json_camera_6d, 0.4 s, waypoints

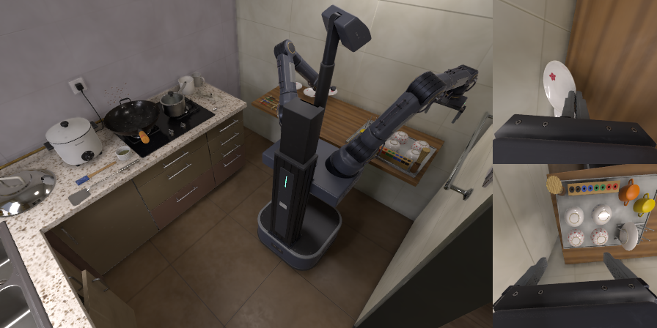R 932 -235 1250, 15 59 79, -71 -49 50, 110. L 534 -472 1770, 47 12 87, -37 93 7, 2. Base. Camera 1782, -3 -70 -72
{"right": {"position": [0.932, -0.235, 1.250], "rotation": [-0.684, 0.641, -0.349, -0.714, -0.490, 0.500], "gripper": 0.110}, "left": {"position": [0.534, -0.472, 1.770], "rotation": [0.801, 0.356, -0.481, -0.371, 0.926, 0.067], "gripper": 0.002}, "base": [0.000, 0.000, 0.000]}

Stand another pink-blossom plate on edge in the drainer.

{"right": {"position": [0.932, -0.235, 1.250], "rotation": [-0.684, 0.641, -0.348, -0.714, -0.490, 0.500], "gripper": 0.110}, "left": {"position": [0.537, -0.499, 1.684], "rotation": [0.843, 0.015, -0.537, -0.097, 0.987, -0.125], "gripper": 0.000}, "base": [0.000, 0.000, 0.000]}
